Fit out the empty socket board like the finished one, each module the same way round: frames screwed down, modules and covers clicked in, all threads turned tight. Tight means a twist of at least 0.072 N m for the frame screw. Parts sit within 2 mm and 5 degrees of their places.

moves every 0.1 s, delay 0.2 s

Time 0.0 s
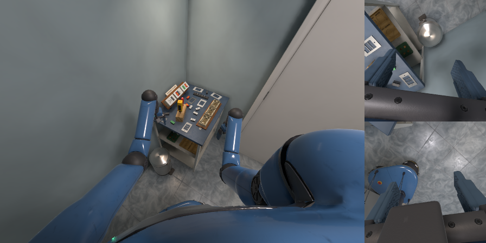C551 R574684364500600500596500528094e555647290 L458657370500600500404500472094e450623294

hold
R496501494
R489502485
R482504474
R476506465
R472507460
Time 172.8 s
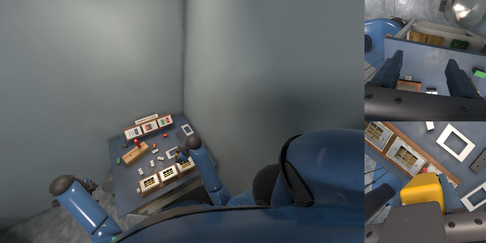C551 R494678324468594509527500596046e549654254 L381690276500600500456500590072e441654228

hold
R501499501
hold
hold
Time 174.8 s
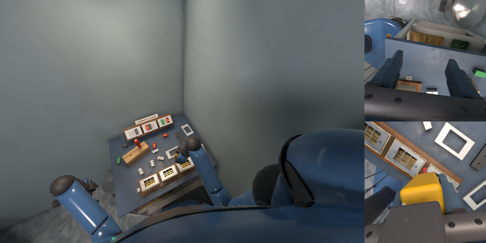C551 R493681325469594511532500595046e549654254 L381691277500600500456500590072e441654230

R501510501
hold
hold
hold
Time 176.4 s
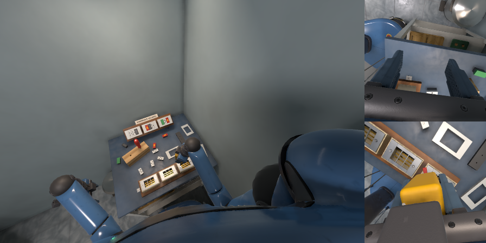C551 R494682325471595513533497595046e549654253 L381691277500600500456500590072e441654229

R497494497497493503500
R497489498498495503500
R497489499
R502492501499503501500
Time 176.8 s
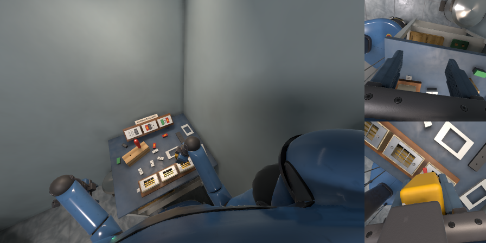C551 R493680323469595509526499596046e549654254 L381690276500600500456500590072e441654228

R505494504500506500500
R505496504500505500500
hold
R501499501500501500500
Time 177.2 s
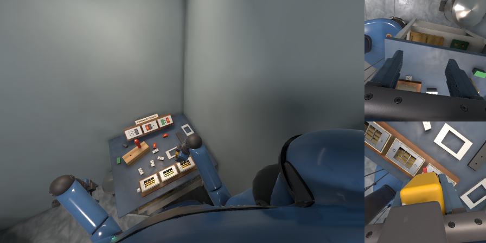C551 R495677325469595510532500595046e548654255 L381691277500600500456500590072e441654229

hold
hold
hold
hold
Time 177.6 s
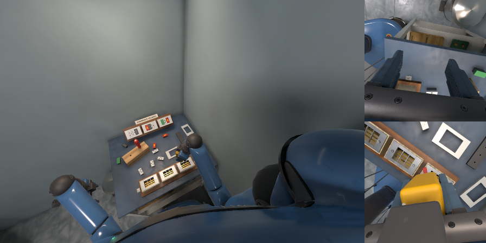C551 R495677325469595511533500594046e548654255 L381691277500600500456500590072e441654229

R497501496
R495502494
R497502496
R499502499
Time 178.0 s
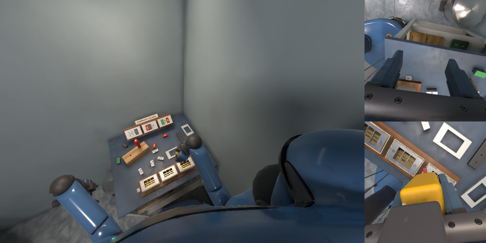C551 R494678324469595511533500594046e549654254 L381691277500600500456500590072e441654229

R500503500
R500504500
R500505499
R500506499
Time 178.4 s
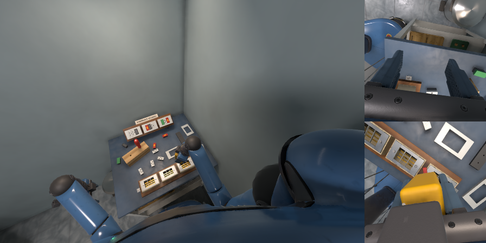C551 R493680324469595511533500594046e549654254 L381691277500600500456500590072e441654229

R500506500
R500507500
R500508500
hold
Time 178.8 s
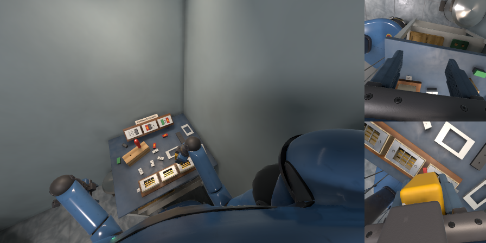C551 R493681324470595511533499594046e549654254 L381691277500600500456500590072e441654229

hold
hold
R499507500
hold
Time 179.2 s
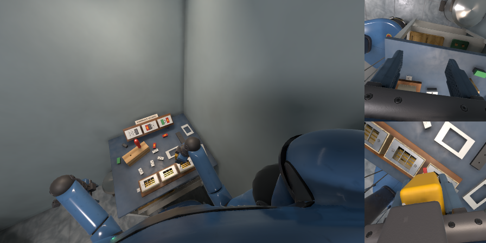C551 R493681324470595511532500595046e549654254 L381691277500600500456500590072e441654229

hold
hold
hold
R500508500
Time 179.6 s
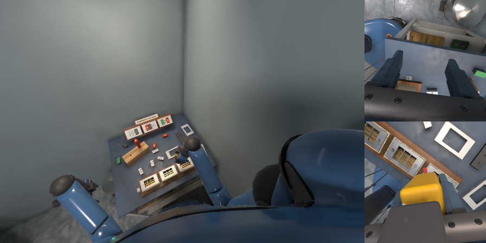C551 R493681324470595511531499595046e549654254 L381691277500600500456500590072e441654229

hold
hold
R499508500
hold
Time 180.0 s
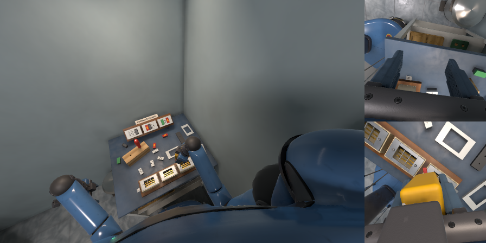C551 R493682324470595511531499595046e549654254 L381691277500600500456500590072e441654229

hold
hold
R500501500499497501500
R499495500500493501500
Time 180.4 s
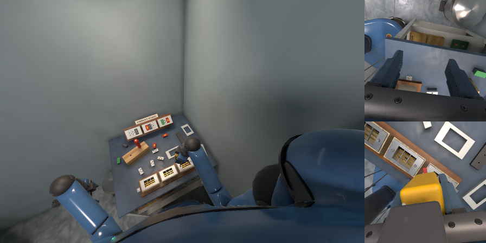C551 R493681324470595511532499595046e549654254 L381691277500600500456500590072e441654229

R499490500
R501489501
R511493504500505500500
R522496510500511500500
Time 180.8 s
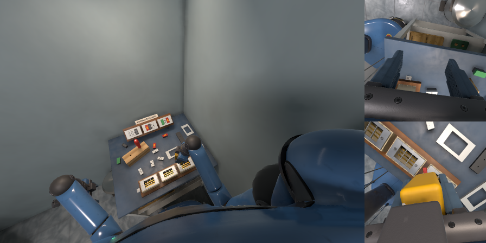C551 R494679324469595509526500597046e549654254 L381691276500600500456500590072e441654228

R532498516500516500500
R537498520500518500500
R533499518500516500500
R524499512500512500500
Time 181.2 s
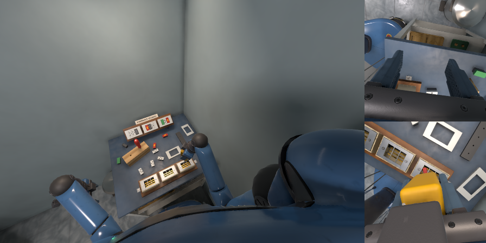C551 R504678329470594514543500590046e549654253 L381691277500600500456500590072e441654229

R512501506500506499500
R503502501
R499504499
R500505499
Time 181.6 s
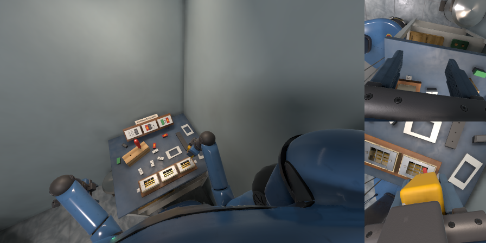C551 R513679334473595518556500583046e549654252 L381691277500600500456500590072e441654229

R500505500
R500506500
R500508500
R500510500
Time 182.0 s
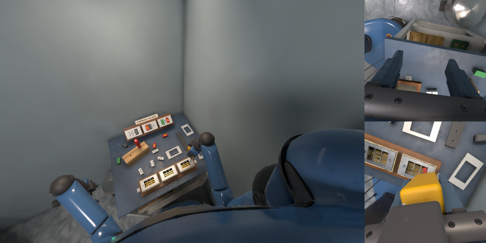C551 R512680334474595518556500583046e549654252 L381691277500600500456500590072e441654229

hold
hold
R499510501
hold
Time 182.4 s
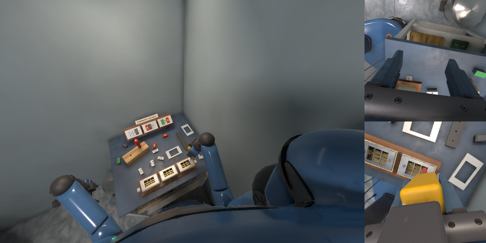C551 R513681334474595519556499583046e549654252 L381691277500600500456500590072e442654230

R500510501500501501500
hold
hold
R499510501
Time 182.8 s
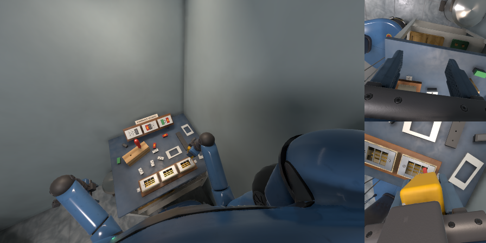C551 R513681334473595519556500583046e549654252 L381691277500600500456500590072e441654230

hold
hold
hold
hold
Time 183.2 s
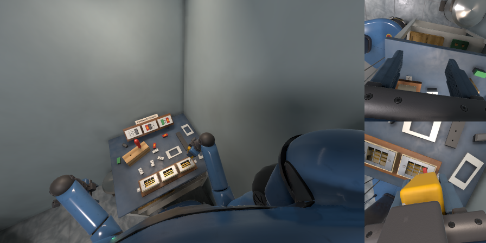C551 R513681334474595519556499583046e549654252 L381691277500600500456500590072e441654230

hold
hold
R499510501
hold
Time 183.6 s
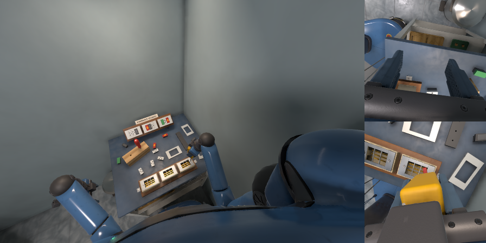C551 R513681334474595519556499583046e549654252 L381691277500600500456500590072e441654230

hold
hold
hold
hold
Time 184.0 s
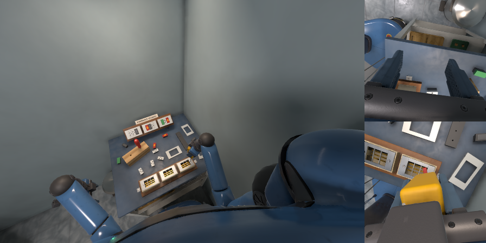C551 R513681334474595519556499583046e549654252 L381691277500600500456500590072e441654230

hold
hold
hold
hold
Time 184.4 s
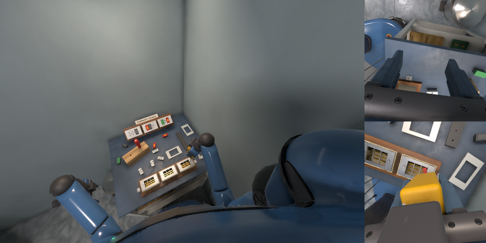C551 R513681334474595519556499583046e549654252 L381691277500600500456500590072e441654229

hold
hold
hold
hold
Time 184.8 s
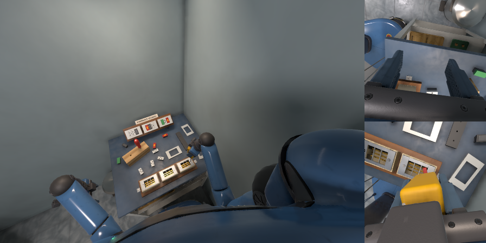C551 R513681334473595518554500584046e549654252 L381691277500600500456500590072e441654229

R499501500500498501500
R499495500500495501500
R499491500500496501500
R498489500
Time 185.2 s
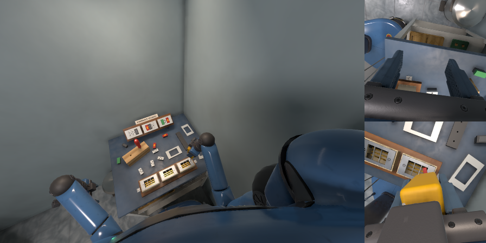C551 R513681334473595517551500586046e549654252 L381690277500600500456500590072e441654229

R489492500500501500500
R477494501500503500500
R465496503500503500500
R455497504500503500500
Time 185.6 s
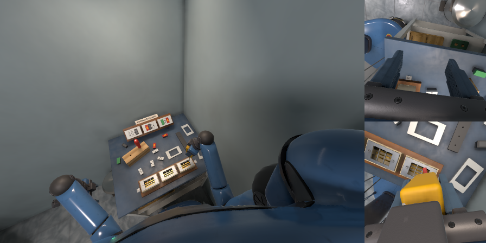C551 R507678334472595517552500585046e548654255 L381690277500600500456500590072e441654229

R451497505500503500500
R450497504
R449497504500502501500
R449497504500503501500
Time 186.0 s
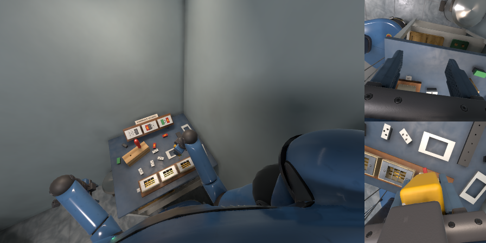C551 R487677336474595518556500583046e543653264 L381691277500600500456500590072e441654228

R450497504500504500500
R450497504500504500500
R449496504500504501500
R450496504500503501500
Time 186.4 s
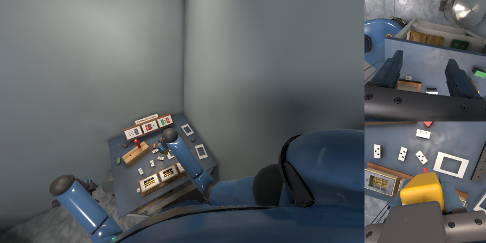C551 R464676338475595519560500580046e531651274 L381691277500600500456500590072e441654229

R450497504500503501500
R450497504501504500500
R450496505501504500500
R450496505500503501500
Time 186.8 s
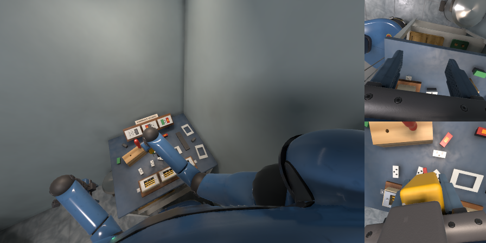C551 R442676340476595521565500576046e516645281 L381691277500600500456500590072e441654229

R450496504500503501500
R451496505500504500500
R452496505500504500500
R456497504500503501500
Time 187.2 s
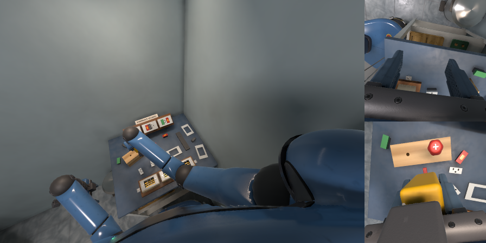C551 R422675342477595522568500573046e504638286 L381691277500600500456500590072e442654229

R467497503500502501500
R478497502
R489497502
R496498501
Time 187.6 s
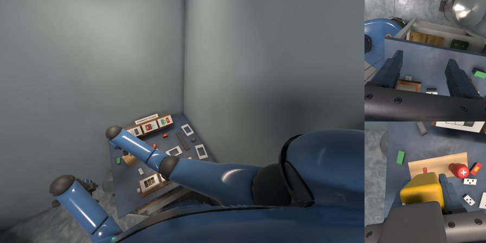C551 R404674343477595523571500570046e487622291 L381691277500600500456500590072e442654229

R499498501500501500500
R500498500
hold
hold
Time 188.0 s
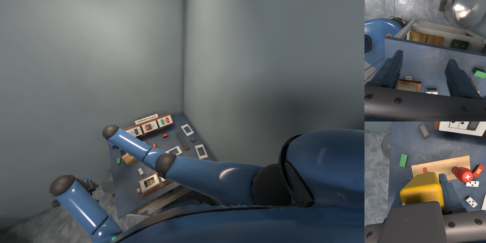C551 R402674344477595523572500570046e485620291 L381691277500600500456500590072e441654229

R501500499502500501500
R501502499503500502500
R501503499502500502500
R501502500
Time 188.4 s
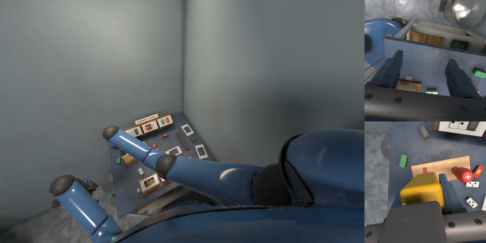C551 R403675343476594525572499570046e487622290 L381691277500600500456500590072e442654229

R501504500
R500506500
R500507500
R500505500
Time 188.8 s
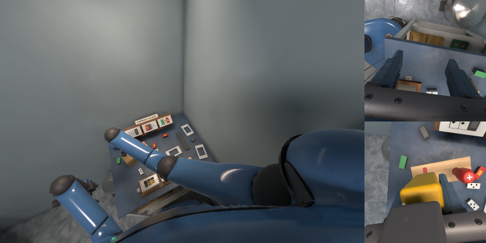C551 R403677343475593526572500570046e487623290 L381691277500600500456500590072e441654229

R501503500
hold
hold
R500498499
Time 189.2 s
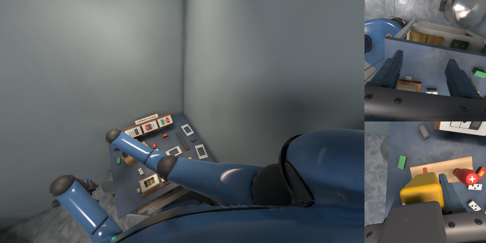C551 R403679344475593526572500570046e487623290 L381691277500600500456500590072e442654229

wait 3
R500498499
hold
hold
R501506500
R501514500
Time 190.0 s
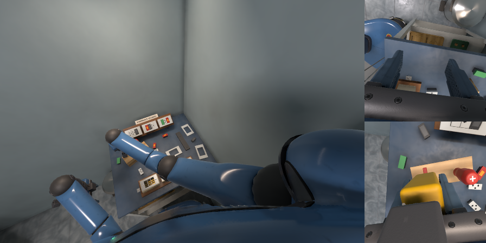C551 R402679343475593526572500570046e487623290 L381691277500600500456500590072e442654229

R501520499
R500521499
R500519499
R500514499
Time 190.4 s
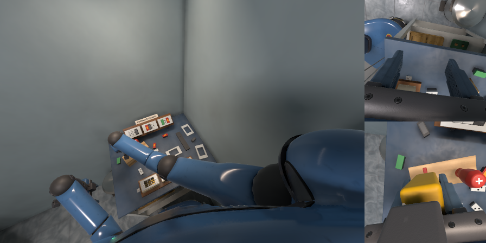C551 R403688343475593526572500570046e487622290 L381691277500600500456500590072e442654229

R500509499
R500505499
hold
hold
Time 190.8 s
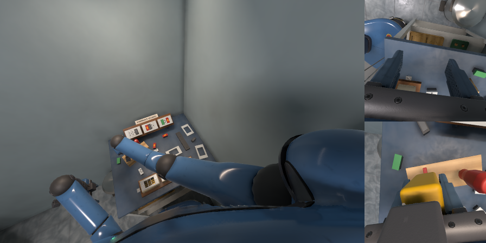C551 R402693343476593526572499570046e485621291 L381691277500600500456500590072e442654229

hold
R500500500500500500520
hold
hold
hold
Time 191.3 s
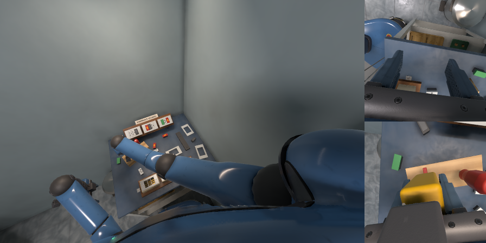C551 R402693343476593526572499570046e485620291 L381691277500600500456500590072e441654229

hold
R501500499
hold
hold
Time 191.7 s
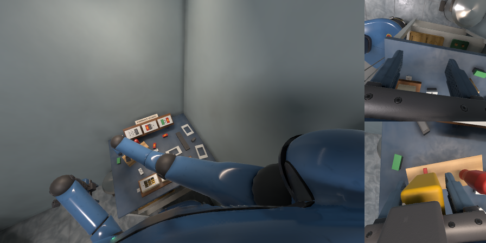C551 R402693343476593526572499570066e485620291 L381691277500600500456500590072e442654229

R501494500
R501484500
R500474500
R499468500
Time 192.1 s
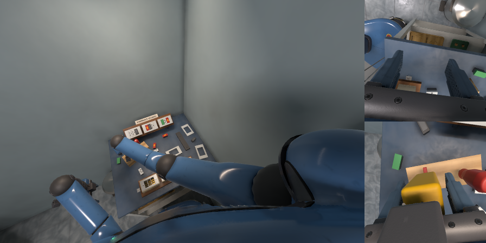C551 R403690343476593526572499570066e486622290 L381691277500600500456500590072e442654229

R500469500
R500474500
R503483498499496499496
R506494495497490498500
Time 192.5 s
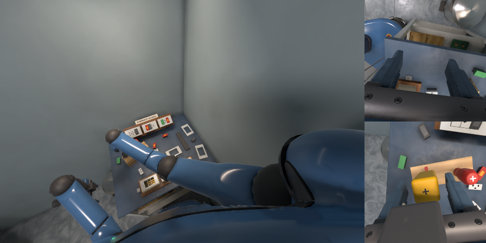C551 R402677343475593526572499570066e487623290 L381691277500600500456500590072e441654229

R514508488497484496500
R525519479497480495500
R532527474496478494500
R534530474496476494500
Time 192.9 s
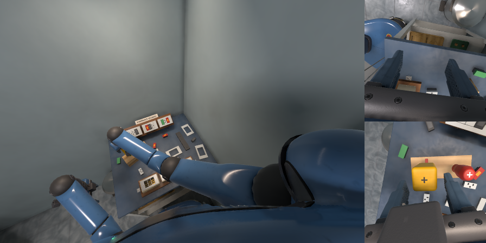C551 R409679338476596516554499584062e493628288 L381691277500600500456500590072e442654229

R534533478497474493500
R534537484498471491500
R534540492499470491500
R533542498499470491500
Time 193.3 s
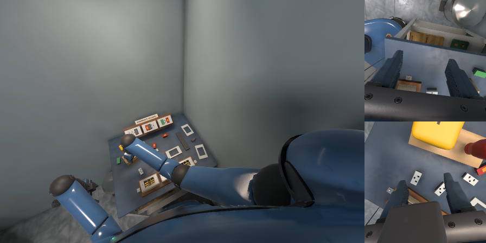C551 R424694328483598504517499599062e502637285 L381691277500600500456500590072e441654229

R532541503500472491500
R529539508502475492500
R524533510502480494500
R516523508501486496500
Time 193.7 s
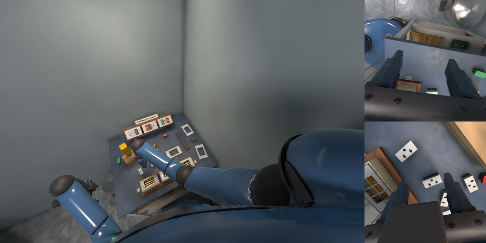C551 R436710328494600499479500598062e505638285 L381691277500600500456500590072e442654229

R509514505501492498500
R505507503501496499500
hold
R500500500
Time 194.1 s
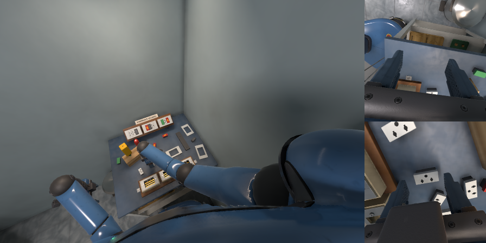C551 R443720332500600500460500592062e505638287 L381691277500600500456500590072e441654229

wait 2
R500507500
R501514501
R501515501
R500512501
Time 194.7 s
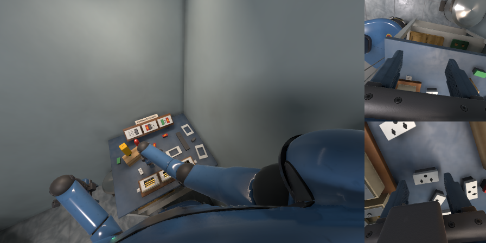C551 R443722332500600500460500592062e504637288 L381691277500600500456500590072e441654229

R500507500
R500502499
hold
R500500500500500500475
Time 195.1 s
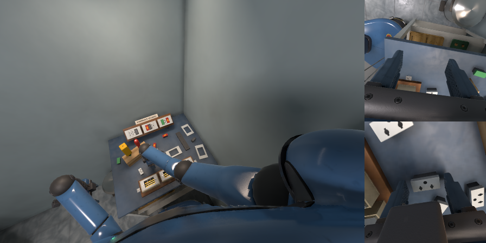C551 R443727332500600500460500592062e502635289 L381691277500600500456500590072e442654229

hold
hold
hold
hold
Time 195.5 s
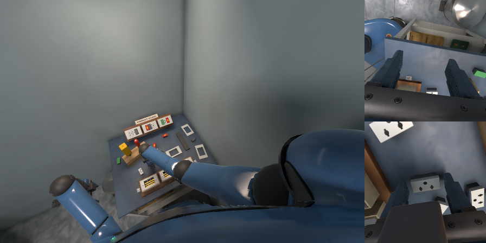C551 R443727332500600500460500592055e502635290 L381691277500600500456500590072e441654229

hold
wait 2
R504491499 L499505511500501500490
R507483499500502500500 L498511523500502500500
R508486499500510500500 L498516534500503500500
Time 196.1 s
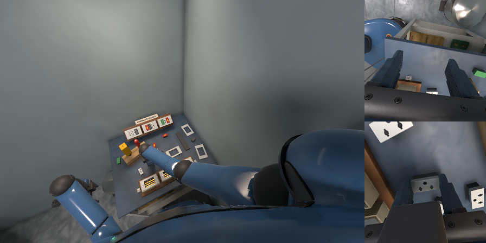C551 R443726332500600500460500592046e504636289 L381691277500600500456500590072e441654230

R508491500500519500500 L497519541500503500500
R511492500500527500500 L496521546500503500500
R514491499500532500500 L496522547501503500500
R517491499500533500500 L496522547501503501500
